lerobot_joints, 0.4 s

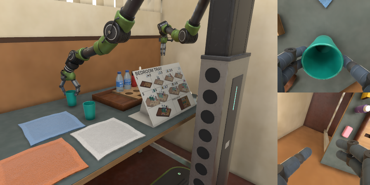R joints 21 25 83 -25 -77 -141, 611 -472 278, -1 0 -100, -49 87 1, 43, tips 0 -30 145, 12 30 147, -12 29 147. L joints 14 31 41 -25 -39 -140, 662 390 89, -1 -2 -100, 78 62 -2, 56, tips 0 36 145, 12 -37 146, -12 -36 146. Torso joints 813. Base. Camera -427 836 448, 69 -66 -31, -69 -72 0
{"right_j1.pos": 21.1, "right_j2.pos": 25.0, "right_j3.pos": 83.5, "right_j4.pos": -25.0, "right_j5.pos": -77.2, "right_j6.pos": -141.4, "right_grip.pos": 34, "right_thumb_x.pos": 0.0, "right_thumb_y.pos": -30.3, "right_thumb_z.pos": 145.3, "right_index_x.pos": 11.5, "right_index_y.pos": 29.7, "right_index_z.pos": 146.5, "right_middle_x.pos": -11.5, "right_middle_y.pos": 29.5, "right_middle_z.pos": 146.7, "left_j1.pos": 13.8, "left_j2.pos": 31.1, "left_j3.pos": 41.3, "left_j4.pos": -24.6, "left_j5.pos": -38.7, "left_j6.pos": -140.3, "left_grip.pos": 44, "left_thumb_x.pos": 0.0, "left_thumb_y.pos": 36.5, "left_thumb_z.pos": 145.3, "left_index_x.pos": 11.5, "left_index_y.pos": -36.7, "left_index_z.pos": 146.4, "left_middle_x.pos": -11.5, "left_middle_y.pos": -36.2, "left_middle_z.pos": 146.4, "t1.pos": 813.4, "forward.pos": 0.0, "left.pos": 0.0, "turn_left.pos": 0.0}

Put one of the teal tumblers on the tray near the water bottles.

{"right_j1.pos": 21.1, "right_j2.pos": 25.0, "right_j3.pos": 83.4, "right_j4.pos": -25.0, "right_j5.pos": -77.2, "right_j6.pos": -141.4, "right_grip.pos": 34, "right_thumb_x.pos": 0.0, "right_thumb_y.pos": -30.3, "right_thumb_z.pos": 145.3, "right_index_x.pos": 11.5, "right_index_y.pos": 30.3, "right_index_z.pos": 146.5, "right_middle_x.pos": -11.5, "right_middle_y.pos": 29.2, "right_middle_z.pos": 146.7, "left_j1.pos": 10.6, "left_j2.pos": 23.8, "left_j3.pos": 63.7, "left_j4.pos": -22.1, "left_j5.pos": -53.9, "left_j6.pos": -143.7, "left_grip.pos": 33, "left_thumb_x.pos": 0.0, "left_thumb_y.pos": 28.8, "left_thumb_z.pos": 144.4, "left_index_x.pos": 11.5, "left_index_y.pos": -29.7, "left_index_z.pos": 145.4, "left_middle_x.pos": -11.5, "left_middle_y.pos": -30.4, "left_middle_z.pos": 145.5, "t1.pos": 813.4, "forward.pos": 0.0, "left.pos": 0.0, "turn_left.pos": 0.0}
